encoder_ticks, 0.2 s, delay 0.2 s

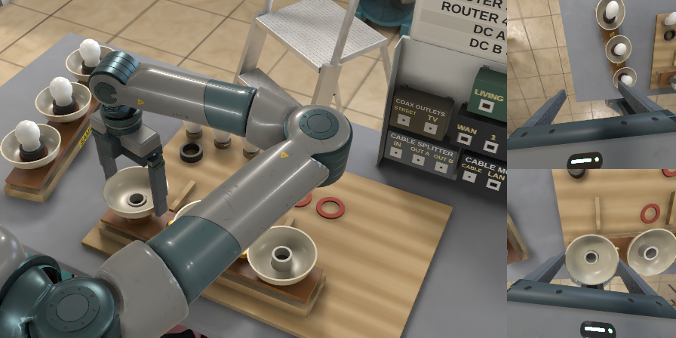R joints 94 24 -83 122 -83 95 -67, 457 -45 982, 0 0 -100, -24 -97 0, 119. L joints -28 135 36 90 129 -89 25, 564 411 1205, 0 0 -100, 0 -100 0, 128. Torso joints 665. Base. Camera -264 -633 1917, 65 31 -70, 43 -90 -1
3114,2317,1098,3439,1105,3129,1288,119,1730,3586,2462,3070,3513,1030,2330,128,665,0,0,2048

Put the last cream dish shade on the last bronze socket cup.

3101,2318,1090,3443,1088,3123,1288,100,1730,3586,2462,3070,3513,1030,2330,128,665,0,0,2048
